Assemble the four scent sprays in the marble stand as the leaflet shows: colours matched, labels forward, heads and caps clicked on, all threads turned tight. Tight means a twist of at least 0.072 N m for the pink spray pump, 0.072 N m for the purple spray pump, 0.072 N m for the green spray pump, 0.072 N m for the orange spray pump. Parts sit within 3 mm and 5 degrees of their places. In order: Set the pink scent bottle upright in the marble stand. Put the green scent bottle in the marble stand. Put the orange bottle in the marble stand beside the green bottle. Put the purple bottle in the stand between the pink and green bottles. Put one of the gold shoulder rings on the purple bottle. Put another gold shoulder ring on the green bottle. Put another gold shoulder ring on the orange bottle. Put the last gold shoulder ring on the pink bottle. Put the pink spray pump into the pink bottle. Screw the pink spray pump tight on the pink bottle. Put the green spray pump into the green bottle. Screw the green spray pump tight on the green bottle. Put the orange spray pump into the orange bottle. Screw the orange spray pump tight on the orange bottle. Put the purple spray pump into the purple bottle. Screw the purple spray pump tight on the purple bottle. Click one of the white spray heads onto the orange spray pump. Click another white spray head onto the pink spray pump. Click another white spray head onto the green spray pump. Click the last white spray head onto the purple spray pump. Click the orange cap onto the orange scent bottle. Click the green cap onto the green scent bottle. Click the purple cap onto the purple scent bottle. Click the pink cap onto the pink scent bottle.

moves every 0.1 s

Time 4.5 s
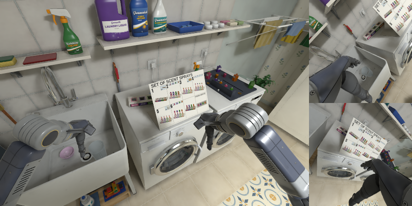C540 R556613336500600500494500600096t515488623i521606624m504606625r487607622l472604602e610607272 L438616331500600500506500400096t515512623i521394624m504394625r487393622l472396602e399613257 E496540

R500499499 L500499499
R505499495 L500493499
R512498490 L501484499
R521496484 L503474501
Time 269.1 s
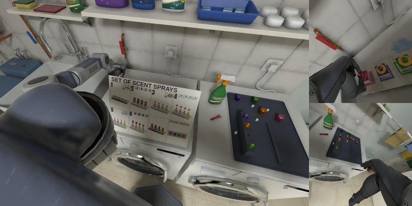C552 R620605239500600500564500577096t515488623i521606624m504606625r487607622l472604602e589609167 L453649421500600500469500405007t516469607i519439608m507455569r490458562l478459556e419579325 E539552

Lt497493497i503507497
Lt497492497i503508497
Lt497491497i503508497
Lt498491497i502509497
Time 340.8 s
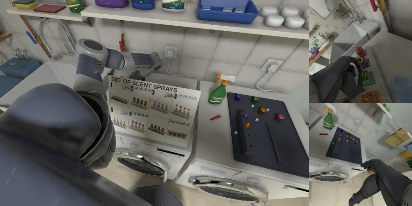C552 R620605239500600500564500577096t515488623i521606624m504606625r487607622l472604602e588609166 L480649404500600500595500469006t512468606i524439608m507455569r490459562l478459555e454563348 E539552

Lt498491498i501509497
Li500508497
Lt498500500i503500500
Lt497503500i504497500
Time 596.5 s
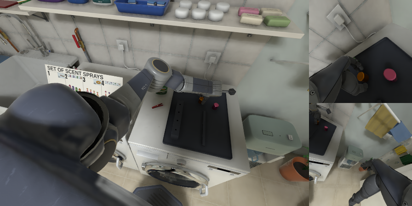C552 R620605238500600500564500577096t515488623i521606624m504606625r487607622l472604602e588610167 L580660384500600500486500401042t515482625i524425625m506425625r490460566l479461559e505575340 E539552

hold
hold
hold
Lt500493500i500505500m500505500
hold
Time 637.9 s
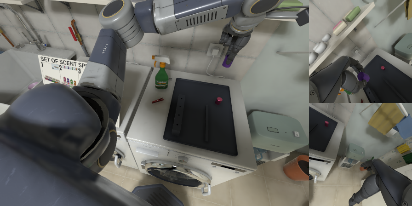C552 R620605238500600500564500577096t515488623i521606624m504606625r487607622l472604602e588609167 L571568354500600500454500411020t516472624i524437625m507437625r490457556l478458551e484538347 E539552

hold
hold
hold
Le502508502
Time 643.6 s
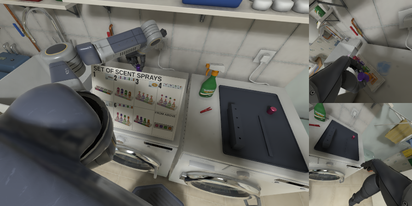C552 R620605238500600500564500577096t515488623i521606624m504606625r487607622l472604602e588610167 L483610400500600500574500433020t515472624i523437625m505437626r490457556l478458551e436562341 E539552

L452506523501482500500e493501496
L453506523501483501500t503471489i498515494m500514493
L455507521500484501500t503468487i497517493m500516492
L459508519500485500500t504464485i497518493m500518492
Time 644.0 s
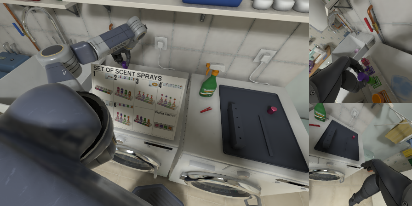C552 R620605239500600500564500577096t515488623i521606624m504606625r487607622l472604602e589609167 L462612411500600499589500454020t515472624i524438625m505437625r490457556l478458551e434563340 E539552

L467509515501487500500m500517492
L475509511501490500500e504501502
L484508506501494501500t503466485i498517493m500516492
L492505503t502474490i498513495m500513494
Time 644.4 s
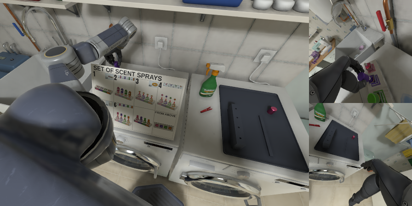C552 R620605238500600500564500577096t515488623i521606624m504606625r487607622l472604602e589609167 L451617416500600500595500469020t515472624i524438625m506437625r490457556l478458551e435564341 E539552

L498503500500499500500t502473490i498514495
hold
hold
L500499499t503473490
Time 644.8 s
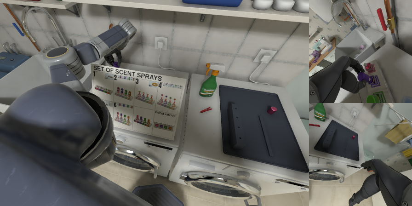C552 R620605238500600500564500577096t515488623i521606624m504606625r487607622l472604602e589609167 L450618417500600500595500470020t514472624i524438625m507437625r490457556l478458551e436565341 E539552

hold
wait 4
L500502499t504473490
L500505499
L500507499
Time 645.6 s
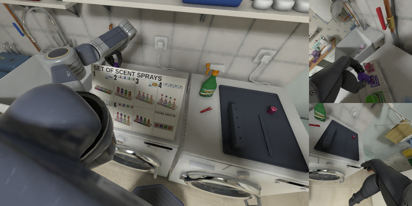C552 R620605238500600500564500577096t515488623i521606624m504606625r487607622l472604602e589609167 L450619417500600500595500470020t515472624i524438625m507437625r490457556l478458551e436566341 E539552

L499507499
L499508499
L499508498
L500508498
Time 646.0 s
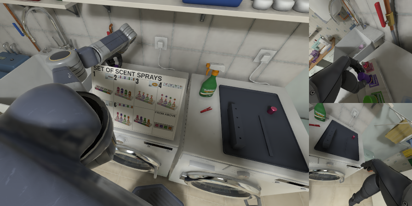C552 R620605238500600500564500577096t515488623i521606624m504606625r487607622l472604602e589609167 L450623417500600500595500470020t515472624i524438625m507437625r490457556l478458551e436568341 E539552

L500507499
L500507499
L500506499
L500506499
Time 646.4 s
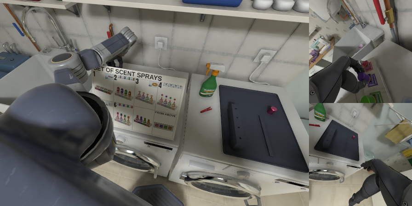C552 R620605238500600500564500577096t515488623i521606624m504606625r487607622l472604602e589609167 L450627417500600500595500470020t515472624i524438625m507437625r490457556l478458551e436570341 E539552

L500506499
L500505499t505472490
L500507499t505469488i497515494m499515493
L500509499t505466486i497517494m498517493
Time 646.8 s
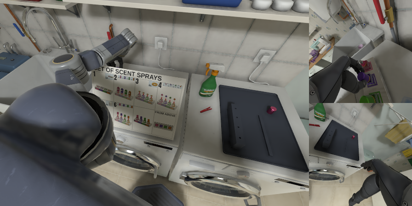C551 R620605239500600500564500577096t515488623i521606624m504606625r487607622l472604602e588610168 L450628418500600501595501470020t515472624i524438625m507437625r490457556l478458551e436571342 E539552

L500510499t505464485i497518493m498517492
L500511499
L500512499
L500511499
Lt504464485i496516494
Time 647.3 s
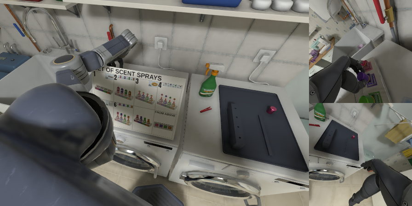C551 R620605239500600500564500577096t515488623i521606624m504606625r487607622l472604602e589610168 L450628418499600501595501470019t515472624i525438625m505438624r490457556l478458551e437571342 E539552

hold
hold
L500505499t502481494i498508497m501509497
L500500499t501500500i501500500m500501500
L500500499t500502500i501499500m500499500e499496500
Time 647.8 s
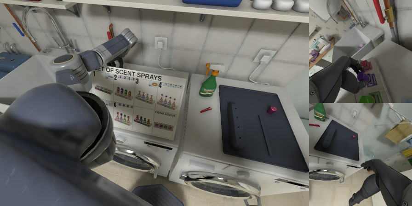C552 R620605239500600500564500577096t515488623i521606624m504606625r487607622l472604602e589609167 L450628417500600500595500470022t515474624i525437625m505437625r490457556l478458551e437571341 E539552

L500499499t500502500i501498500m499498500
L500493498t500503500i500497500m500496500
L501485498500501500500t500507500i500491500m500492500r500501502l500501501
L505477495500504500500t500508500i499490500m501489500r500504504l501503503
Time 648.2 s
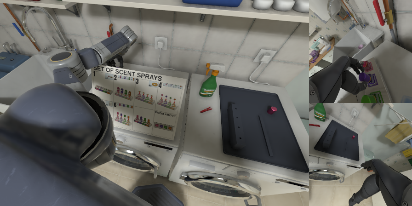C552 R620605238500600500564500577096t515488623i521606624m504606625r487607622l472604602e589609167 L451624417500600500595500468033t515479624i525431625m505430625r490457557l478459551e436569341 E539552

L510472492500507500500t500505500m501492500r500501505l500501504
L519472487500512500500i499496500r500501503l500501503
L526475484500517500500m501500500r500499504l500499504e489488494
L529479482500518500500l501501504e490489494
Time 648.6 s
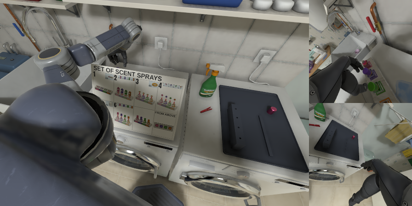C552 R620605238500600500564500577096t515488623i521606624m504606625r487607622l472604602e588610167 L460613411500600500586500449042t515482624i524425625m506425625r490459562l478460556e432564339 E539552

L529481482500518500500r500499503l501501504e493490496
L530483482500519500500r500500502e493491496
L530484482500519499500e495492497
L532483482499519499500r500501501
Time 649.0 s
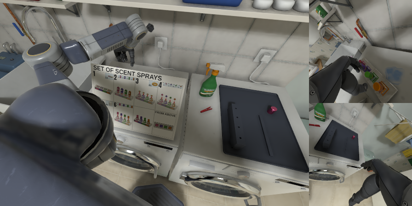C552 R620605239500600500564500577096t515488623i521606624m504606625r487607622l472604602e589609167 L473605404500600500569500427042t515482624i524425625m506425625r490459565l479461559e428560337 E539552

L535481482499519500500r500501501
L537480481500519500500
L539479481500519500500r500501501e508488505
L540478482500519500500e509488506
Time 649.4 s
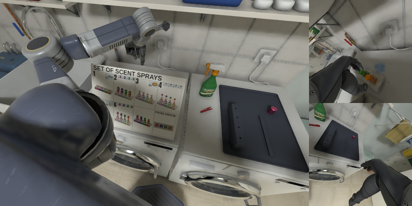C552 R620605239500600500564500577096t515488623i521606624m504606625r487607622l472604602e589609167 L490596396499600500545501411042t515482624i524425625m506425625r490460566l479461559e430556338 E539552

L541476482500519499500e514489508
L543475482500519499500e517487509
L544474482500519500500
L545474482500518500500
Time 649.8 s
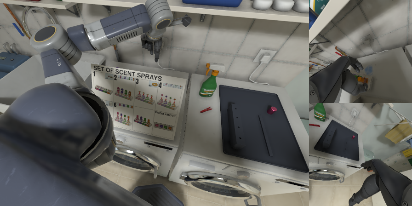C552 R620605239500600500564500577096t515488623i521606624m504606625r487607622l472604602e589610167 L509586388500600501517501402042t515482624i524425625m506425625r490460566l479461559e437550342 E539552

L545473482499518500500e524487510
L545473482499518500500e529491511
L544473483500517499500e530498511
L539477485500515499500e529499509
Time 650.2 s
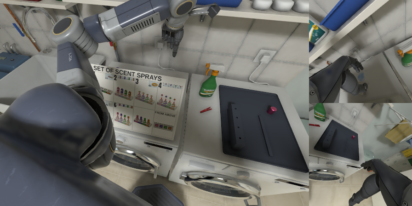C552 R620605239500600500564500577096t515488623i521606624m504606625r487607622l472604602e588610167 L529574381500600500491500400042t515482624i524425625m506425625r490460566l479461559e450547347 E539552

L533480487500513500500e525495506
L525484490500510500500e522499505
L517488493500507499500e517503504
L509494496e508502502
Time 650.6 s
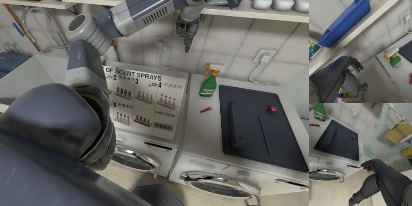C552 R620605238500600500564500577096t515488623i521606624m504606625r487607622l472604602e588610167 L539568377500600500478500403042t515482624i524425625m506425625r490460566l479461559e459546349 E539552

L502498498500501500500
hold
hold
hold
Le503509502
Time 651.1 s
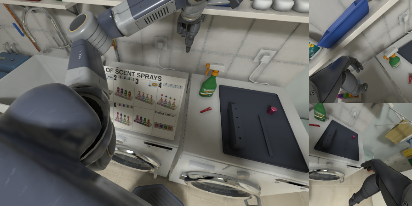C552 R620605238500600500564500577096t515488623i521606624m504606625r487607622l472604602e588610167 L539568377500600500477500403042t515482624i524425625m506425625r490460566l479461559e460546349 E539552

Le509519504
Le508517503
hold
hold
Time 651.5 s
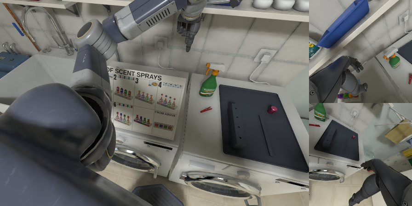C552 R620604239500600500564500577096t515488623i521606624m504606625r487607622l472604602e589609167 L539567377500600500477500403042t515482624i524425625m506425625r490460566l479461559e462551350 E539552

hold
hold
hold
B500500499
B503495490
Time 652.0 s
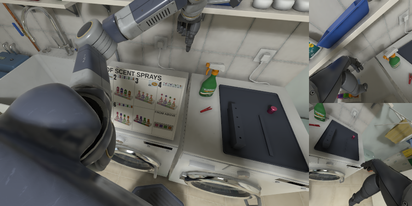C552 R620604238500600500564500577096t515488623i521606624m504606625r487607622l472604602e589609167 L539567377500600500477500403042t515482624i524425625m506425625r490460566l479461559e462551350 E539552

B509485474
B514475458
B516470449
B516471450
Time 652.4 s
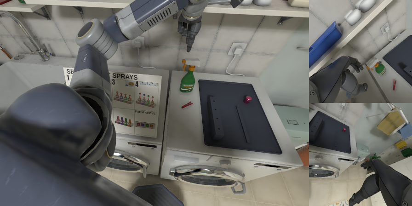C552 R621605238500600500564500577096t515488623i521606624m504606625r487607622l472604602e588609168 L540568376500600500477500403042t515482624i524425625m506425625r490460566l479461559e458551349 E539552

B513477460
B507488478
B504494488
B508491480
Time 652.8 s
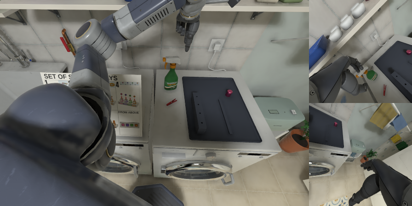C552 R620604239500600500564500577096t515488623i521606624m504606625r487607622l472604602e589609168 L538567377500600500478500403042t515482624i524425625m506425625r490460566l479461559e461551350 E539552

B515482463
B521476450
B522474448
B519477455
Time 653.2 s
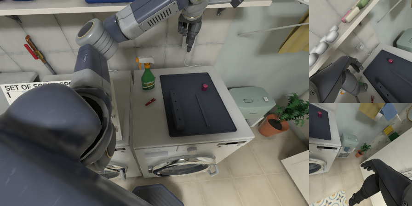C552 R620605238499600500564501577096t515488623i521606624m504606625r487607622l472604602e586609168 L540568376499600500477499403042t515482624i524425625m506425625r490460566l479461559e457551349 E539552

B513484470
hold
hold
hold
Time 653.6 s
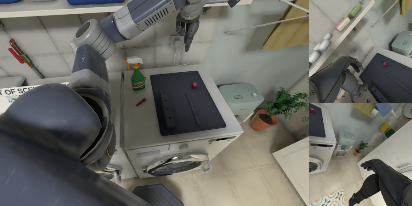C552 R620604239500600500564500577096t515488623i521606624m504606625r487607622l472604602e589609167 L538567377500600500478500403042t515482624i524425625m506425625r490460566l479461559e462551350 E539552

hold
hold
hold
hold
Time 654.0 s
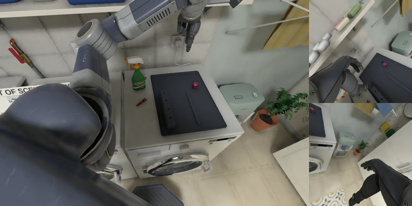C552 R620605239500600500564500577096t515488623i521606624m504606625r487607622l472604602e588609167 L539568377499600500477500403042t515482624i524425625m506425625r490460566l479461559e462551350 E539552

hold
hold
hold
L504507503500501500500
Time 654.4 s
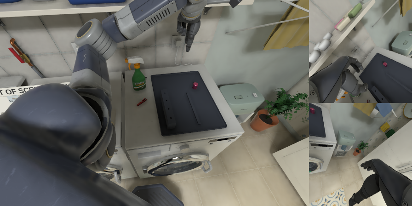C552 R620604238500600500564500577096t515488623i521606624m504606625r487607622l472604602e589609167 L539568377500600500477500403042t515482624i524425625m506425625r490460566l479461559e463551350 E539552

L510516507
L515524512500502500500
L518530515500503500500
L520537517500504500500e511518501
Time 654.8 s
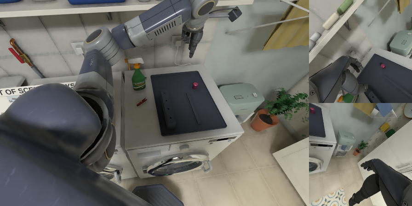C552 R620604239500600500564500577096t515488623i521606624m504606625r487607622l472604602e589609167 L547579383499600499474499404042t515482624i524425625m506425625r490460566l479461559e466556351 E539552

L522542519501504499500e513518501
L523544520501504499500
L523545520500504499500
L522545519500505500500
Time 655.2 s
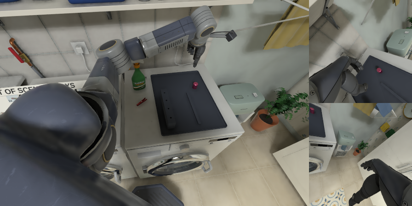C552 R620604238500600500564500577096t515488623i521606624m504606625r487607622l472604602e589608167 L557599392499600499467499405042t515482624i524425625m506425625r490460566l479461559e472565350 E539552

L521546518501505500500e517519497
L520547517501505499500e516518496
L518548516501505499500e518519495
L515546514501504499500
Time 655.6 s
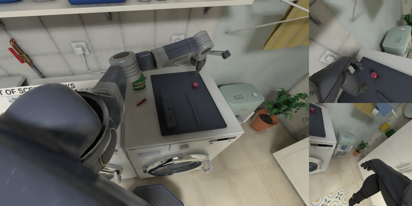C552 R620604238500600500564500577096t515488623i521606624m504606625r487607622l472604602e589609167 L566620399499600499460499408042t515482624i524425625m506425625r490460566l479461559e480573349 E539552

L512543512501504499500
L508536509
L505528505501502499500
L502518502
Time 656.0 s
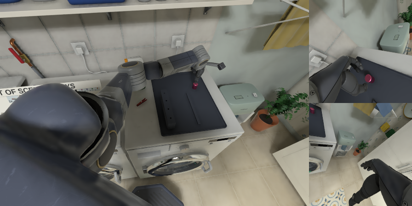C552 R620604238500600500564500577096t515488623i521606624m504606625r487607622l472604602e588609167 L569635402500600500457500410042t515482624i524425625m506425625r490460566l479461559e485581346 E539552

L500511501
L500504500
L499501499
hold
hold
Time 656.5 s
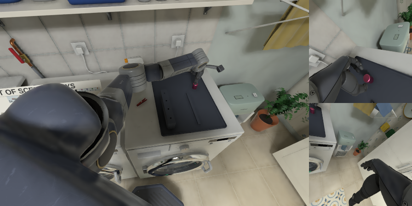C552 R620604238500600500564500577096t515488623i521606624m504606625r487607622l472604602e589609167 L570637403500600500457500410042t515482624i524425625m506425625r490460566l479461559e486582345 E539552

hold
L499503499
L499508499
L499513499
L500515499e504503498
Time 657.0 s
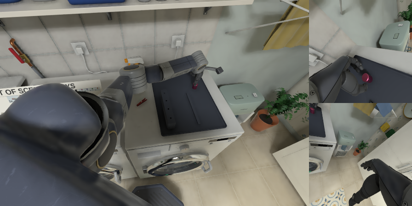C552 R620604238500600500564500577096t515488623i521606624m504606625r487607622l472604602e589609167 L570641403500600500457500410042t515482624i524425625m506425625r490460566l479461559e486584345 E539552

L500514499
L499511499500500500500
L498508499
L498504500
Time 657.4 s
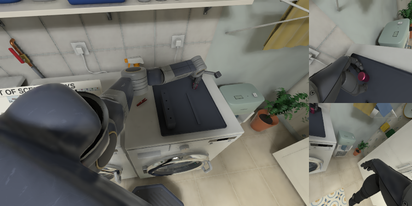C552 R620604238500600500564500577096t515488623i521606624m504606625r487607622l472604602e589609167 L570646402500600500457500410042t515482624i524425625m506425625r490460566l479461559e487585344 E539552

L499501500
hold
hold
Lt500496500i500503500m500503500
Lt500495500i500504500m500504500
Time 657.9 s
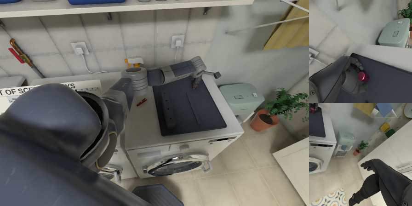C552 R620604238500600500564500577096t515488623i521606624m504606625r487607622l472604602e589609167 L570647403500600500457500410039t515480624i524426625m506427625r490460566l479461559e487585344 E539552

Lt500495500m500504500
Lt500496500i500504500m500504500
Lt500496500i500504500m500504500
Lt500496500m500504500
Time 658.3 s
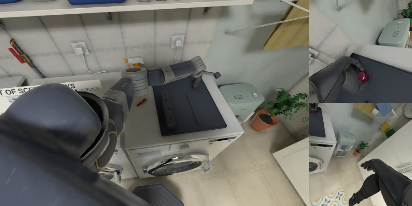C552 R620604238500600500564500577096t515488623i521606624m504606625r487607622l472604602e589609167 L570647403500600500457500410029t515475624i524431625m506432625r490460566l479461559e487585344 E539552

Lt500496500i500504500m500504500
Lt500496500i500504500m500504500
Lt500501500m500501500
Lt500499500i499499500
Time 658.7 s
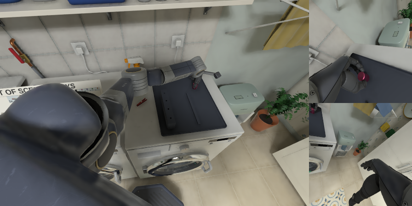C552 R620604238500600500564500577096t515488623i521606624m504606625r487607622l472604602e589609167 L570647403500600500457500410025t515474625i524435625m506434625r490460566l479461559e487585344 E539552

Lt501485496i499505499m500506498r500500498l500500499
Lt503471490i498511496m500512495r500500497l501500497
Lt504464485i498517494m499517493r500500497
Lt503467485i497517494m499517492r500500497l501499497
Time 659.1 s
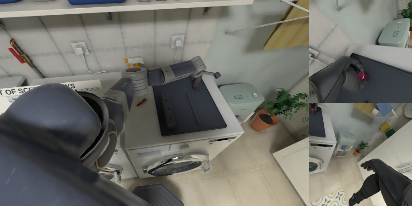C552 R620604238500600500564500577096t515488623i521606624m504606625r487607622l472604602e589609167 L570647403500600500457500410020t516470624i524435625m506435625r490460563l479461557e487585344 E539552

L499499499t503467486i497518494m499518492r500500497l501500497
L499495499r500500497l500500498
L499490499r500500497l500500498
L499482498r500500497l500500498
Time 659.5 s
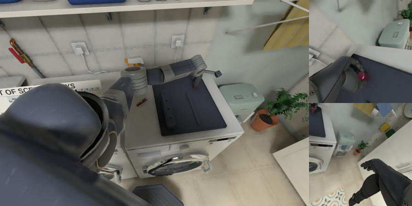C552 R620604238500600500564500577096t515488623i521606624m504606625r487607622l472604602e589609167 L570644402500600500457500410020t515470624i524435625m505435625r491460559l479461554e487585344 E539552

L500475496
L502467492500502500500r500499498l500499498
L503460487500503500500e495482507
L504456483500503500500
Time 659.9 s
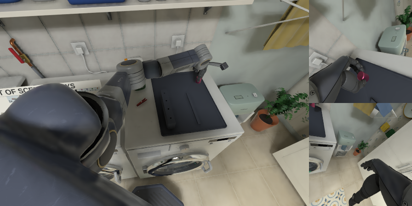C552 R620604238500600500564500577096t515488623i521606624m504606625r487607622l472604602e589609167 L571629398500600500454500411020t515470624i524435625m505435625r491459557l479460552e484579346 E539552

L505454480499504500500r499499499l500499499
L506455478499504500500
L506455477500504500500e502480504
L507456476500504500500r500498499l500499500e503479503
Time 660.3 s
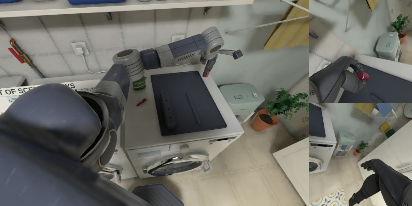C552 R620604238500600500564500577096t515488623i521606624m504606625r487607622l472604602e589609167 L574609389500600500449500414020t515470624i524435625m505435625r490459556l478459551e483571349 E539552

L507457474500503500500e506479502
L508458472499503500500e509478501
L509459472
L510459471500502500500
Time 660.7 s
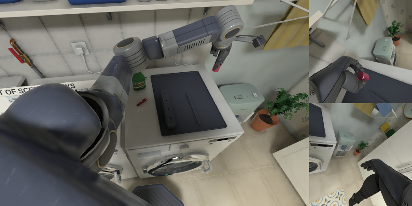C552 R620604238500600500564500577096t515488623i521606624m504606625r487607622l472604602e589609167 L578591377500600500446500416020t515470624i524435625m505435625r490457556l478458551e486562349 E539552

L510460470
L510461469
L509462469e518476494
L508467472499501500500e515478494
